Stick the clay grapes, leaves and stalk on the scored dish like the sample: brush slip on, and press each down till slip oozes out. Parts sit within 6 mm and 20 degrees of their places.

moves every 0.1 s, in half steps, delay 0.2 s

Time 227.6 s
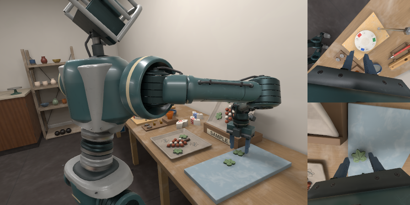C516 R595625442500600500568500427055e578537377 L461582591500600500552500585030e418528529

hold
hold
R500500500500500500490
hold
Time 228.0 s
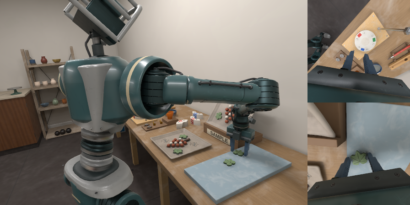C516 R595628442500600500568500427053e578539378 L461582591500600500552500585030e418528529

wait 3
R500500500500500500497
hold
hold
R500486500
R500472500
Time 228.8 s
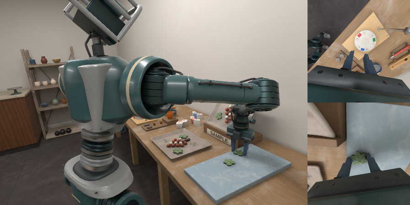C516 R595628442500600500568500427045e578539378 L461582591500600500552500585030e418528529

R500460500
R494456503500502500500
R473458521500516500500
R448464540500532500500
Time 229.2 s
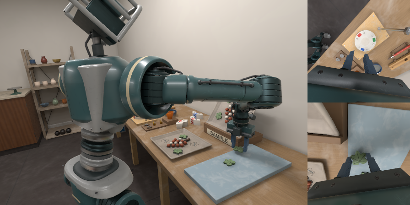C516 R595621442500600500568500427045e578536376 L461582591500600500552500585030e418528529

R427474559500544500500e499484543
R414484568498552500500
R407492573498558502500
R407498573500560502500
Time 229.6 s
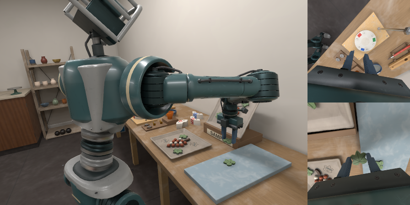C516 R583615452500600500547500412045e578533380 L461582591500600500552500585030e418528529

R409504571500558500500
R409510569500558500500
R414518566500554502500
R425524560500548502500
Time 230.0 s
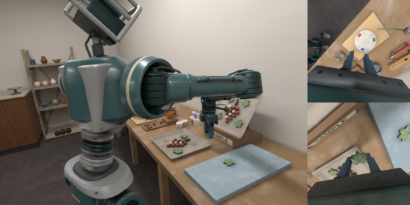C516 R563615468500600500506500400045e576534396 L461582591500600500552500585030e418528529

R448526542500534500500
R473528521500518500500
R489526508502508500500
R498524502
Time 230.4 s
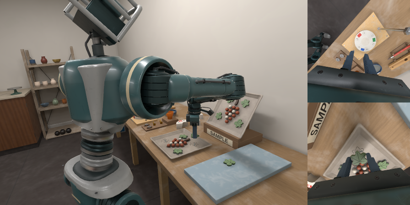C516 R550620478500600499476499403045e570539410 L461582591500600500552500585030e418528529

R500520500
R500518500
hold
R500504500
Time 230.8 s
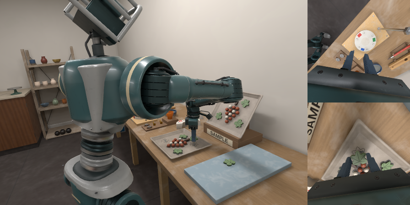C516 R549625479500600500474500403045e568542412 L461582591500600500552500585030e418528529

R500500500
hold
R500502500
R502518498
R502536498
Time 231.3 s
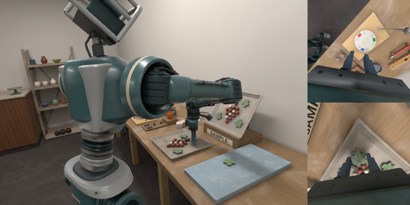C516 R549626479500600500474500403045e568543412 L461582591500600500552500585030e418528529

R500534498
R500524500
R500512500
hold
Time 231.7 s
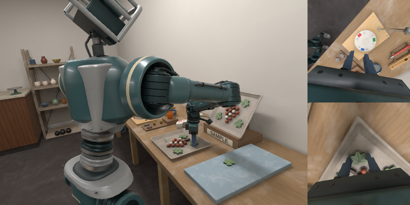C516 R549632479500600500474500403045e567546413 L461582591500600500552500585030e418528529

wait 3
R500510500
hold
hold
R500506500
R500504500
hold
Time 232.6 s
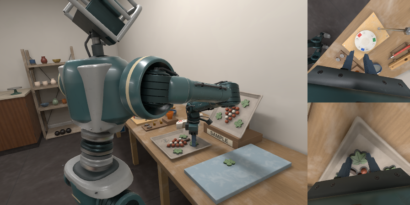C516 R549632479500600500474500403045e567546413 L461582591500600500552500585030e418528529

R500502500500500500506
hold
R500502500
hold
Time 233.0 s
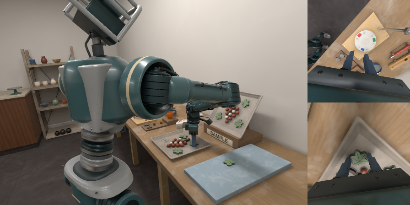C516 R549632479500600500474500403051e567546413 L461582591500600500552500585030e418529529

R500498500
R500490500
R500478500
R500466500
R503456495500502500507
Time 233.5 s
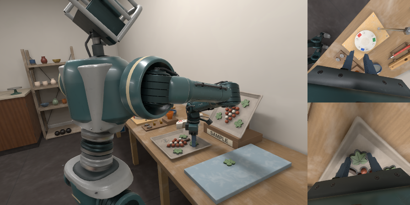C516 R549631479500600500474500403051e567546413 L461582591500600500552500585030e418528529

R512448476500512500500
R526444453498522500500e531460448
R540454426498536502500e537462422
R550468406500546502500
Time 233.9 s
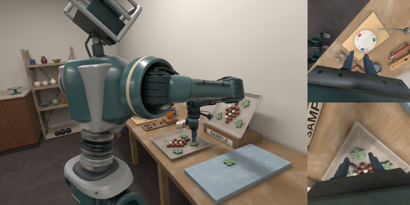C516 R550622477500600500471500404058e570541409 L461582591500600500552500585030e418528529

R555482395500550500500
R556490393498550500500
R556496393498550500500
R555502395498550500500
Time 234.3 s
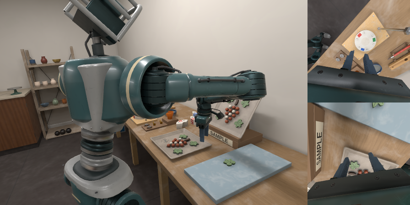C516 R560614458500600501443501418058e577534389 L461582591500600500552500585030e418528529

R551508400498546500500
R547512410500542500500
R535514433500532500500
R521516460498520500500
